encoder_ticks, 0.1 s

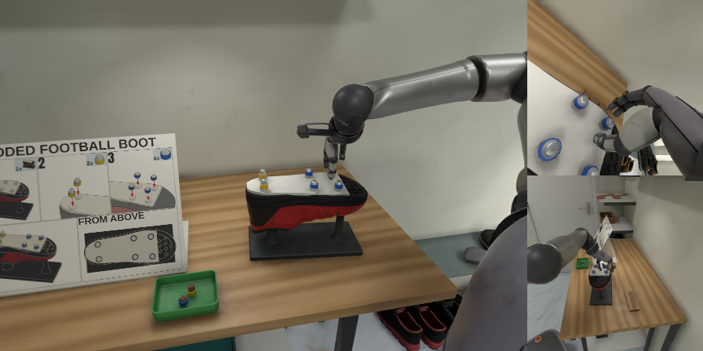R joints 146 58 40 121 -104 -85 104, 464 -257 183, 1 0 -100, 65 -76 1, 39, tips 14 14 104, 20 67 106, 6 65 105, -9 34 54. Torso joints 712. Base. Camera 101 303 510, 64 -61 -47, -70 -72 0
3714,2709,2498,3428,865,1081,3228,39,14,14,104,20,67,106,6,65,105,-9,34,54,712,0,0,2048

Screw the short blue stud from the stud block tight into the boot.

3714,2710,2498,3428,868,1082,3225,48,12,8,104,20,68,105,6,68,105,-9,34,55,712,0,0,2048
